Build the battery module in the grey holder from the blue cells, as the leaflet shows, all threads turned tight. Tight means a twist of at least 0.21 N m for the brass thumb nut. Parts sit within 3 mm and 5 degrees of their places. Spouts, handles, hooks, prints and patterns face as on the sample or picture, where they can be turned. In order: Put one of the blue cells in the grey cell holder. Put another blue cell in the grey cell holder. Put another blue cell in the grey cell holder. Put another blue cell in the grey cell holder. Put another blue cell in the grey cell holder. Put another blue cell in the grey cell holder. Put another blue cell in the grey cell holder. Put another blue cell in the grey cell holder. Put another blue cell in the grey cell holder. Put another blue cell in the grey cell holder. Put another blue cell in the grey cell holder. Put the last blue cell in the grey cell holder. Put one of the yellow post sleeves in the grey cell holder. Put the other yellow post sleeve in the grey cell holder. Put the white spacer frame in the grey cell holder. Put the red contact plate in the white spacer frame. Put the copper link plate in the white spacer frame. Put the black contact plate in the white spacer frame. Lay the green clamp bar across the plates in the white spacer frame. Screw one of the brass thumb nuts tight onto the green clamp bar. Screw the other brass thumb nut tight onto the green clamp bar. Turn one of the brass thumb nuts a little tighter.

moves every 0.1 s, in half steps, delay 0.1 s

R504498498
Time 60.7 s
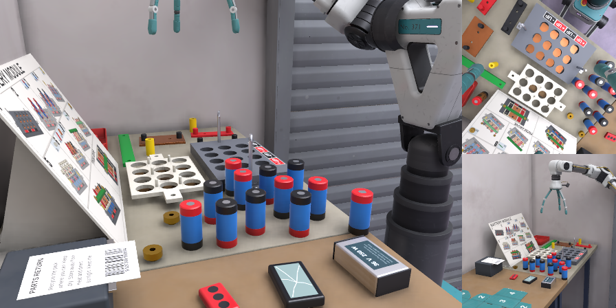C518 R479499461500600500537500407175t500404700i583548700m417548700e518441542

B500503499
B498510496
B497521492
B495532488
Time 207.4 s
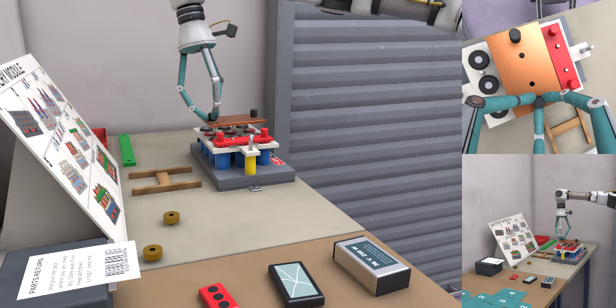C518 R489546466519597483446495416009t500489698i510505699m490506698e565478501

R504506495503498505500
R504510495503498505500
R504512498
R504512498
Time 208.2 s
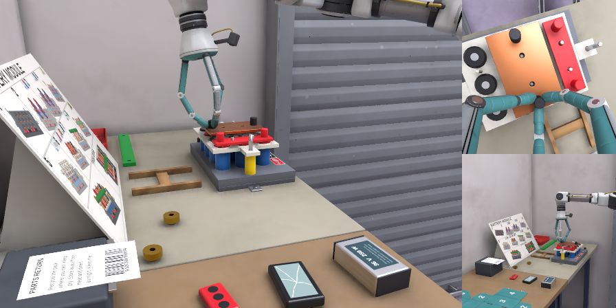C518 R489550465517597484447495415009t500489698i510505699m490506698e566479503

R504510498
R504504498
hold
hold
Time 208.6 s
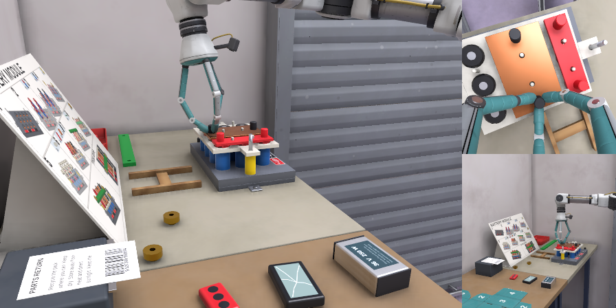C518 R489553465517597484447495415009t500489698i510506699m490506698e566481503

hold
Rt500511496i483491492m515490493
R502496499t500499500i500500501m500500501
Ri501500500m499500500
R504494498t500499500i501501500m499501500
R504484498t500499500i501501499m498501500
R504466500t500501500i499500500m501500500
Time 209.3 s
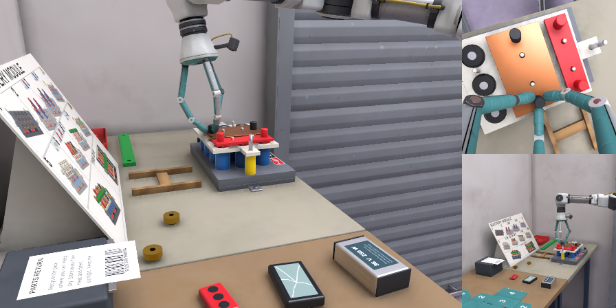C518 R489552465517597484447495415014t500487698i512506699m488507698e566481503

R506438512502492504500t500498500i501501500m499501500e503476496
R513418529505482504500t500499500e507470501
R523426562506464508500t500498500i503502500m498501500e522472520
R533452593507448510500t500497501i503502500m498501501e535486542
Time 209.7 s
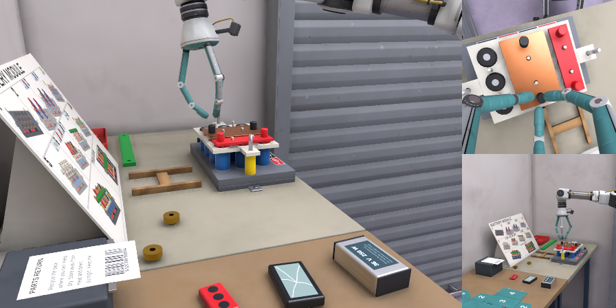C518 R490542469516598486452496412017t500485698i513508699m487508698e567477503

R538486620509434513500m498501501
R544512633507428514500t500497501i502501500m498501501
R544530637507424517500
R544538637505424518500
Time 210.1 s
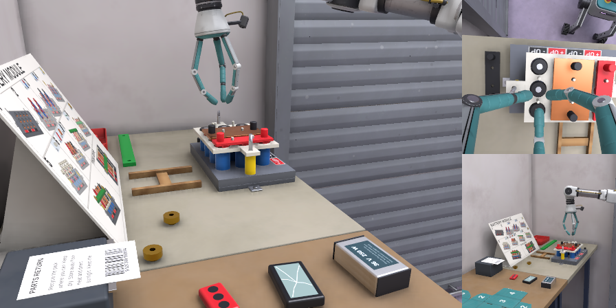C518 R495541489512599496488497401023t500482699i516509699m485509699e575476513

R542554629504428516500e583542578
R539572615501434515500e575546567
R530592588501450511500e559544548
R521600559500466509500e537540533
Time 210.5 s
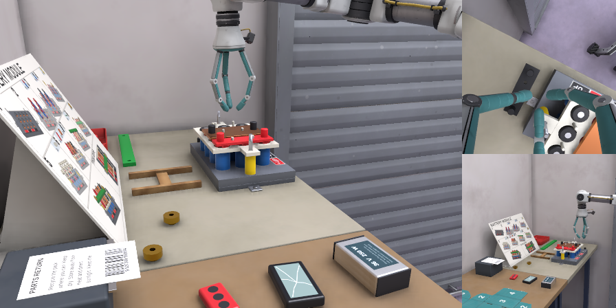C518 R501551511503600500529499404024t500482699i516510699m484509699e589483527

R511586530500482504500
R506562512
R504534503t500499500
hold
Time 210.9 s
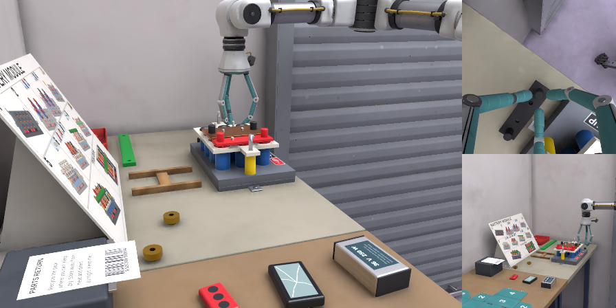C518 R502565517500600500539500408024t500482699i516510699m484509699e594489531

hold
hold
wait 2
R501508497
R501520497500498500500
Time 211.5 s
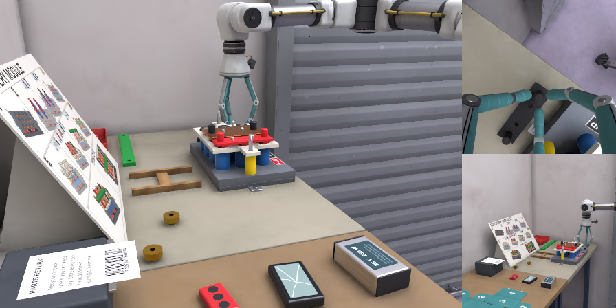C518 R503566517500600500539500408025t500481699i516510699m484509699e594489532

R501528497
R502528499t500502500i498499500m502499500
R504520498t500504500i496498500m504497500
R504510498t500504500
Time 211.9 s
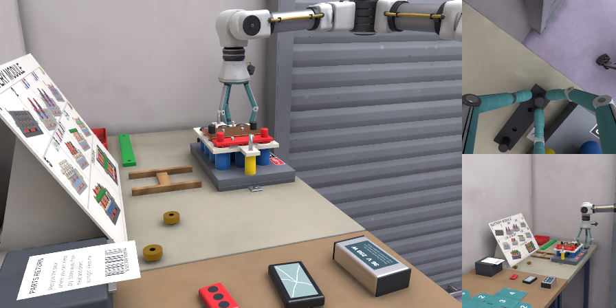C518 R502571517500600500540500408023t500482699i515509699m485509699e594491531

Rt500504500i496498500m504497500
Rt500501500i500499500m501500500
Rt500507498i491495497m509495497
R502496499t500515494i481489492m520489491
